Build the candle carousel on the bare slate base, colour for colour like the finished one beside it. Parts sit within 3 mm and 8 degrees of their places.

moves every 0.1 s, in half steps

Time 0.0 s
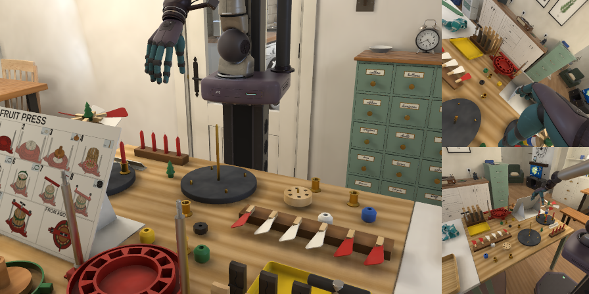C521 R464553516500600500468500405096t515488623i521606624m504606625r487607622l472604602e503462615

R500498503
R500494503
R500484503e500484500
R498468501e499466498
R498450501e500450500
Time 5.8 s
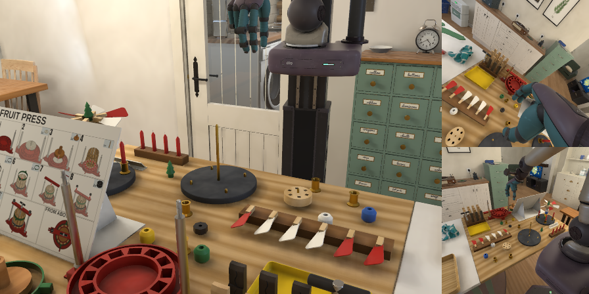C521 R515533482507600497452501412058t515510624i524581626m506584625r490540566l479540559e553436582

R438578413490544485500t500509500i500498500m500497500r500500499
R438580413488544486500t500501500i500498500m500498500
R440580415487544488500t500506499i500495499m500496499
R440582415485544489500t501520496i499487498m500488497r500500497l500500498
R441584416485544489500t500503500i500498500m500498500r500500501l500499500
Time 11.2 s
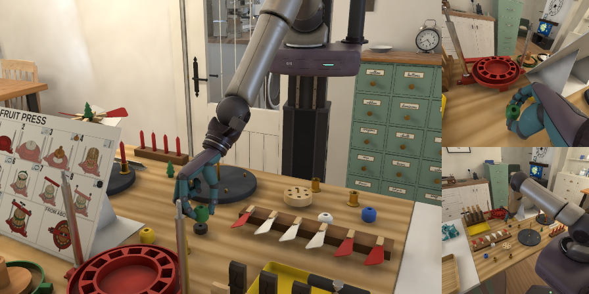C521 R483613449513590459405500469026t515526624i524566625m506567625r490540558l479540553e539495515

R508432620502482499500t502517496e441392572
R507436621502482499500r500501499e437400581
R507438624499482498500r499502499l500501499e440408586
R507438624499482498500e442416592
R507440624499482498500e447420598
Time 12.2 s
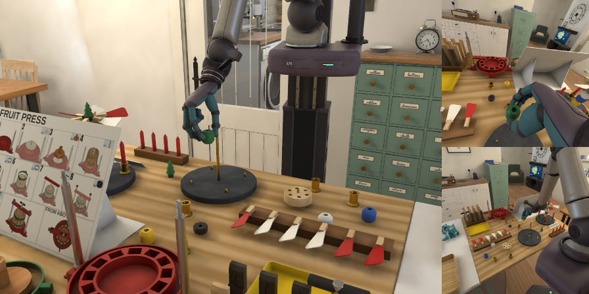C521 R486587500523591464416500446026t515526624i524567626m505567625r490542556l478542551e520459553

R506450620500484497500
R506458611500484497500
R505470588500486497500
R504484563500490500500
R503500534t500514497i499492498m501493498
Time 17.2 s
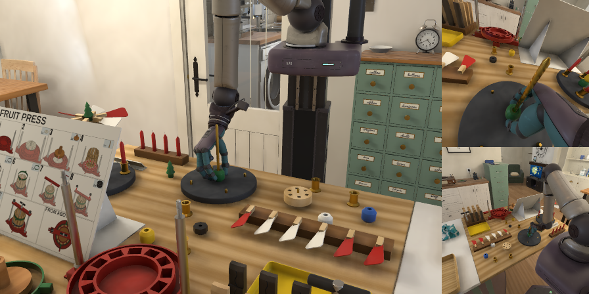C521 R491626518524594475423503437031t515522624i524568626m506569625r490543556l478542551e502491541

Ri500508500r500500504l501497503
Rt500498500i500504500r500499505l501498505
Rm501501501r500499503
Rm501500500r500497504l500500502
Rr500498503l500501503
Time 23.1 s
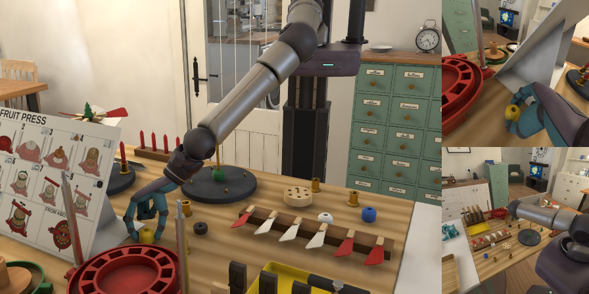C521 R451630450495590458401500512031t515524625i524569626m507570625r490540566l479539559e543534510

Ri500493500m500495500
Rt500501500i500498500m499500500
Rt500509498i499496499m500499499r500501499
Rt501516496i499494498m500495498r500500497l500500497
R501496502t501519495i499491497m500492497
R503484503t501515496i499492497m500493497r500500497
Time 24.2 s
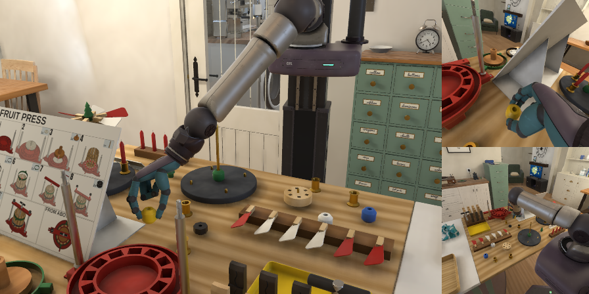C521 R453618457497590458400500505026t515526624i524566626m506568625r490540560l479540554e539512511

R552420600502468499500t501518496i498491498m500492497r500501498l500500498e403320589
R555422603500464500500r500501498l500501498e404344606
R555426603499464498500
R555428606499462498500t502518495r500501499
R554430609499464498500
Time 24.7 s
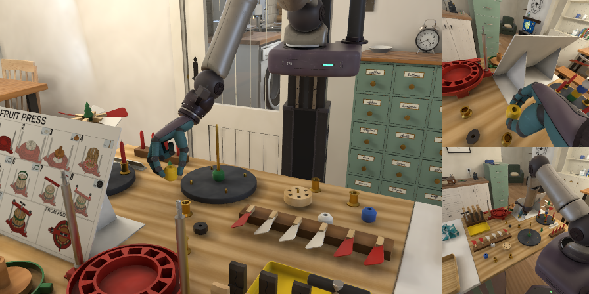C521 R465602478508591459402499481026t515526625i524566626m506568625r490541557l478541552e521479532

R553432610499464498500
R554432612499464498500i499490497r499501499
R554434612500464497500
R553436613502464499500
R553438613502464499500
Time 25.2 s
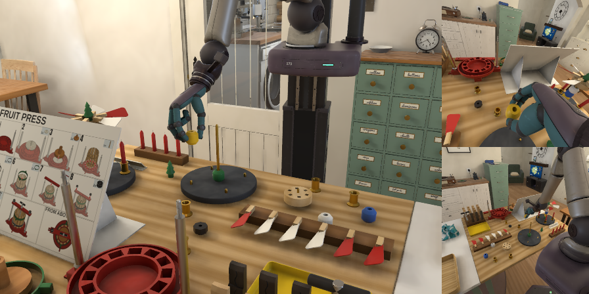C521 R476588501518591462410499456025t515526625i524566626m506567625r490542556l478541551e512461560

R550444610500464500500e497448640
R548450604499468498500e503458629
R538466584500474497500
R527482561500482497500
R513500536
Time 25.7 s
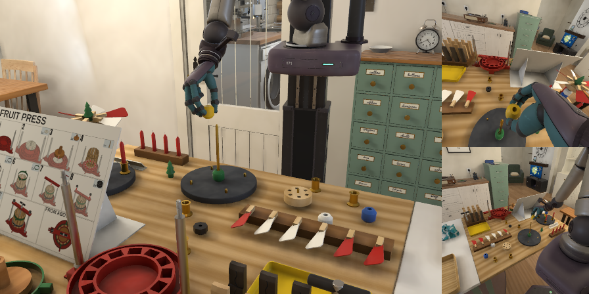C521 R485579520525591466421499439025t515526625i524566626m506567625r490542556l478541551e512452584

R506510519
R502512506502498499500
hold
hold
hold
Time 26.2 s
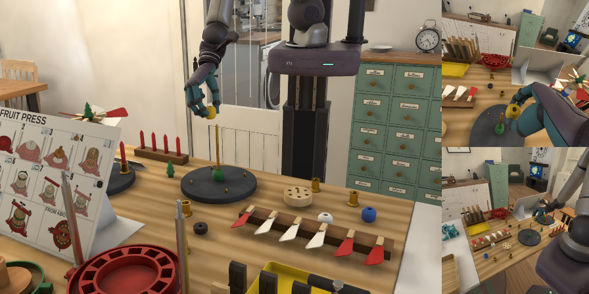C521 R487580523527591468423500436025t515526625i524566626m506567625r490542556l478541551e511453585

hold
R508502493
R517506483t501518495r500501500
R524512476
R526514475
R517516483
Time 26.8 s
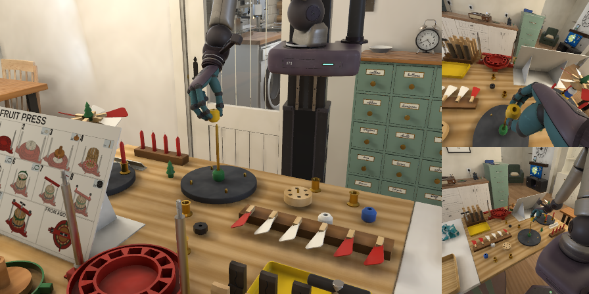C521 R490582519527591468423500436025t515526625i524566626m506567625r490542556l478541551e511454581

R509516492
R504516499
R503514500498500501500
hold
hold
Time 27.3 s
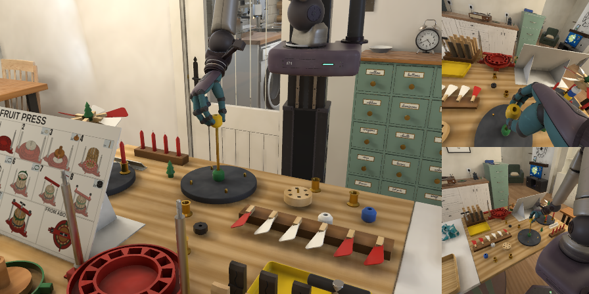C521 R491585518527591467423500436025t515526625i524566626m506567625r490543556l478541551e509456577

R500502503
hold
hold
hold
R501506502504500502500
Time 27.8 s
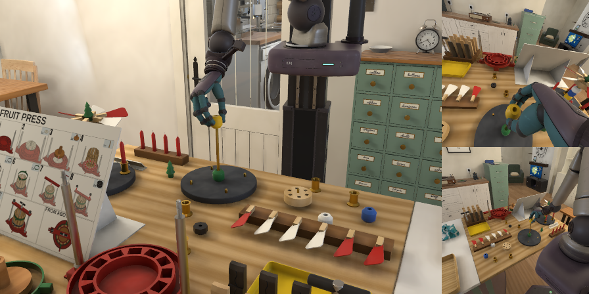C521 R491585518527591467423500436025t515526625i524566626m506567625r490543556l478541551e509456577

R502516499507500505500
R502530499508500506500
R502542499507500505500
R500558500
R500572500
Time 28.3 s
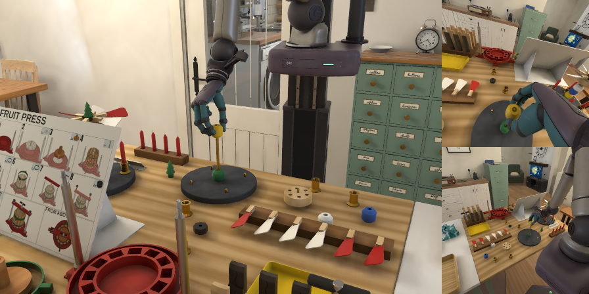C521 R491594518525593471423501436026t515526625i524566626m506567625r490543556l478541551e507460570

R501582502
R501586502
R501586502
R501582502
R501566502
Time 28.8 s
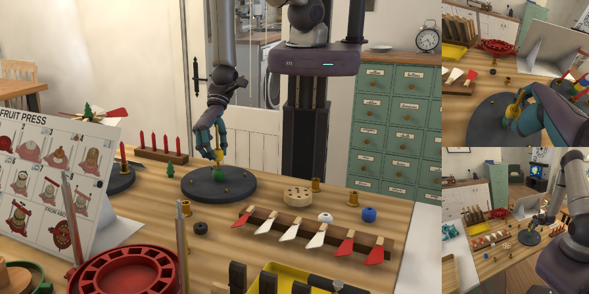C521 R491611518525593471423501436026t515526625i524566625m506567625r490543556l478541551e497476561

R501550502
R500532503
R501522502t500514497i499493499m500494498
R501512502t500505499i499498499m500498499
R501506502t500499500i500501500m500501500
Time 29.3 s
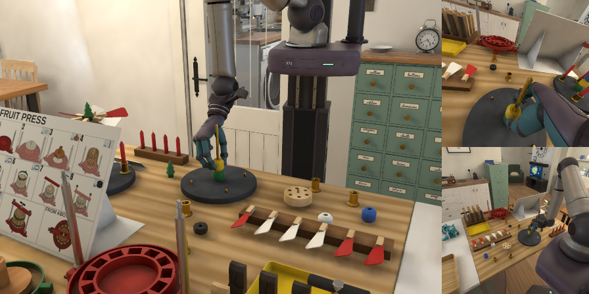C521 R491617518524593471423500436027t515525625i524566626m506567625r490543556l478541551e494483558

Rt500497500i500503500m500503500
R501502502t500495500i500505500m500505500
Rt500493500i500509500m500508500r500499502l500499502
Rt500495499i500507499m500505500r500498506l500498505
Rt500498500i500504500r500500505l500499504
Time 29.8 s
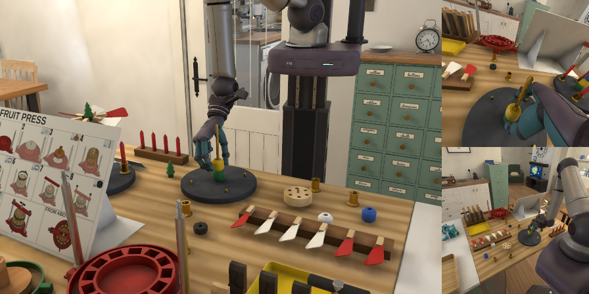C521 R491618518524593472423501436042t515518624i524575625m506575625r490541560l478540555e494484558

Rr500499503
Rt500501500r500500502l501500502
Rr500500502
Rr500500502
Rr500500502l500500502
Rr500500502
R503500500r500500502
hold
Rr500499501l501499501
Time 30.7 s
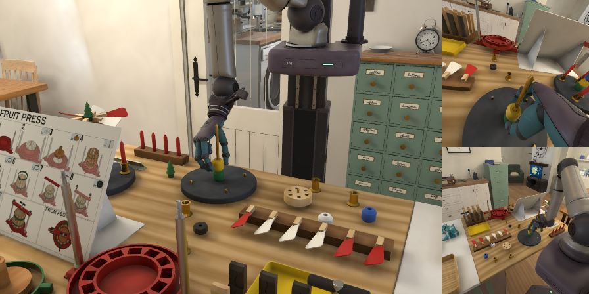C521 R491618518524593471423501436041t515519624i524575626m506575625r490541565l478540559e494484558

hold
hold
R501484502
R501468502t500497500i500502500m500503500
R501444502
R500424503
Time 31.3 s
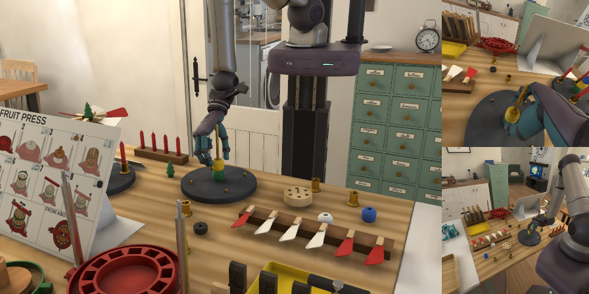C521 R491612518524593471423501436046t515517624i524577626m506578625r490540566l479539560e495480559

R500398503
R501380502500498500500
R509372495
R515378484
R534408460500496500500
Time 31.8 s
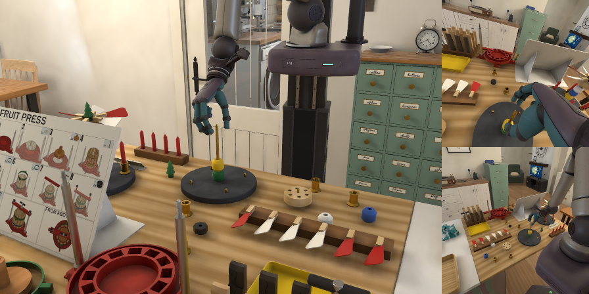C521 R492588516524593472423500436046t515516624i524577626m506578625r490540566l479539560e509458570

R550446436499494498500
R569488414499492498500
R578514404499492498500
R586530404499490498500
R592534407499490498500
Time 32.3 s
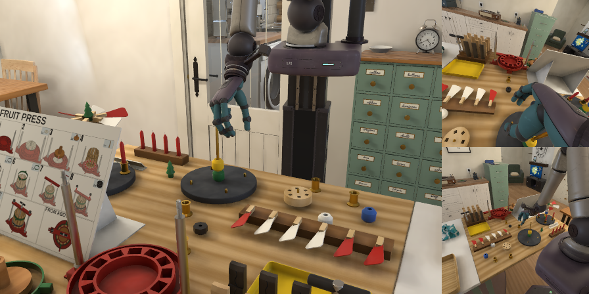C521 R507587498527592473427501431046t515516624i524577626m506578625r490540566l479539560e519456560

R598536415497490500500
R604536421497490500500
R609538427497490500500
R610538431499490498500
R614538439499490498500
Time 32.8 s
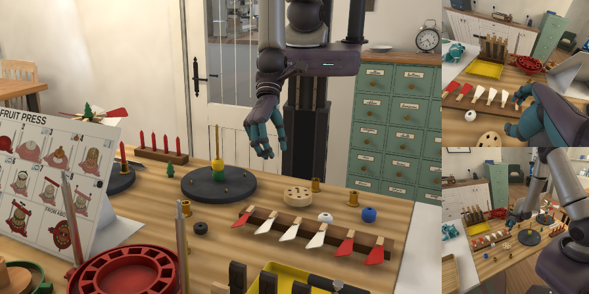C521 R530595481530592474433501426046t515516624i524577626m506578625r490540566l479539560e529463540

R616536445497492500500
R620536452497492500500
R622536455497490500500
R625536461499490498500e586538444
R626536465499490498500
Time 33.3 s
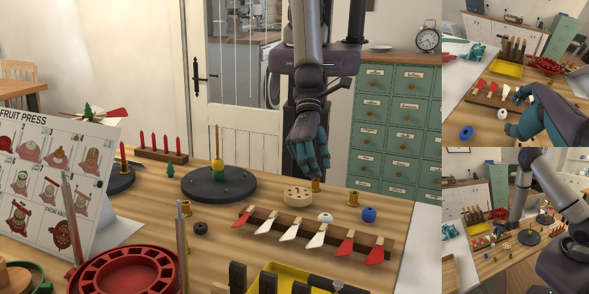C521 R555603471532591475438500422046t515516624i524577626m506578625r490540566l479539560e545471526

R627536472499490498500
R622534476499492498500
R606528482499492498500
R586524486499494498500
R556524494
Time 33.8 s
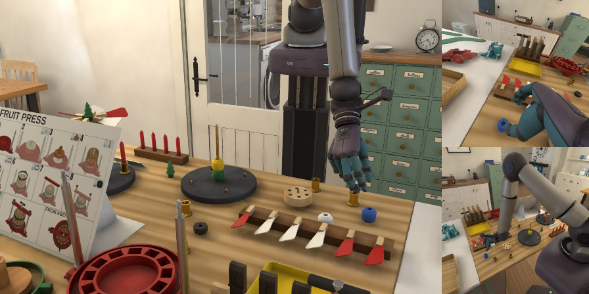C521 R579610467534591476443500418046t515516624i524577626m506578625r490540566l479539560e562478519

R533528498
R514540501
R504550502
R500548503
R498536504
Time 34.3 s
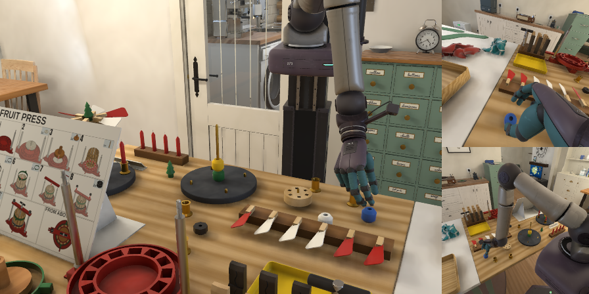C521 R582619466535591476443500418046t515516624i524577626m506578625r490540566l479539560e565486514

R498518501
hold
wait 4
R497498503
R495498504
hold
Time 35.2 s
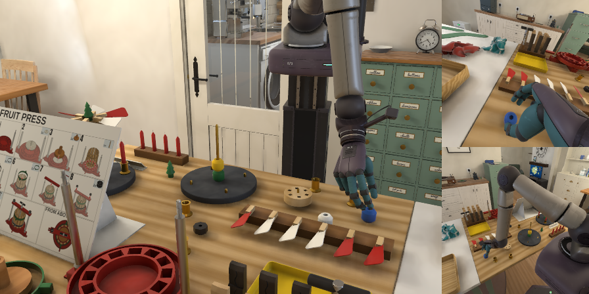C521 R581621466535591476443500418046t515516624i524577626m506578625r490540566l479539560e564489513

hold
hold
R498512504
R500526506t500505500i500495500m500495500
R500542506499500498500
R501546504
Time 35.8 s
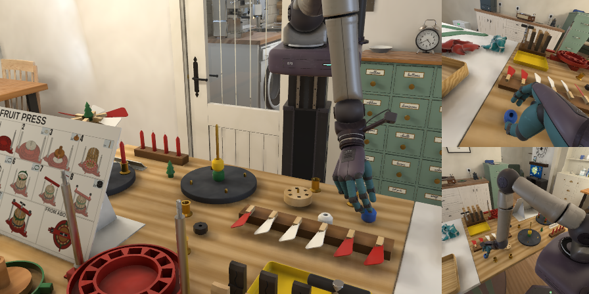C521 R581624467535591476443500418040t515519624i524574626m506575625r490540566l479539560e564492512

R498542504t500503500i499498500m500499500
R498530504t500508499i499496499m500497499r500500498l500501498
Rt500502500i500498500m500499500r500500499l500501500
Rt500499500i500501500r500500501
R498500501t500496500r500500501l500500501
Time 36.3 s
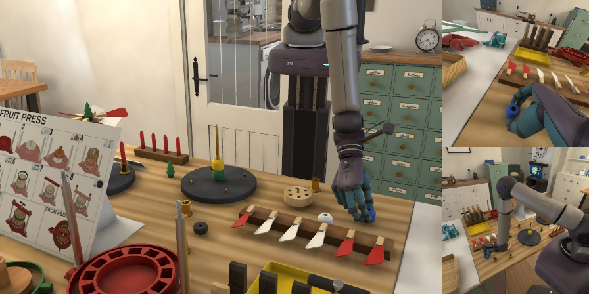C521 R581630467535590476443500418032t515524624i524571625m506572625r490540565l479539559e563499510

Rt500503500i500495500m500496500
Rt500504500i500495500
Ri500495500m500496500
Rt500499500i500499500m500496500
Rt500503500i500498500m500499500
Rt501510498i499495499m500497499r500500498l500500498
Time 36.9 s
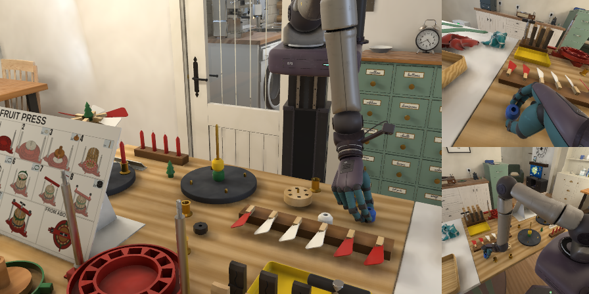C521 R581630467535590475443500418029t515523624i524568626m506568625r490540566l479539560e563499510

Rt501518496i499492498m500495498r500500497l501500497
Rt501518495i499491497m500493497
R500496503t501517495i499490497m500492497r500500497l501501497
R500482503r500500497
R498462504l500500498
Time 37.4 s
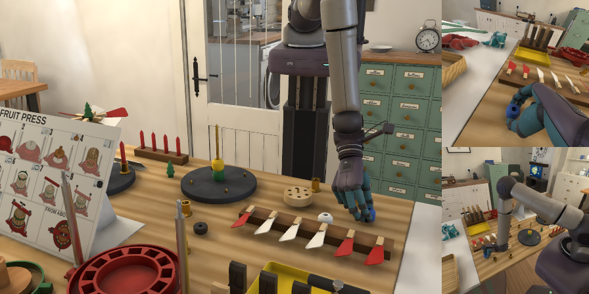C521 R581630467535590476443500418026t515526624i524567625m506568625r490540562l479540556e563498510

R492442507r500500497l500500498
R481430511
R453426528r500501497l500501498
R423430545
R398436562
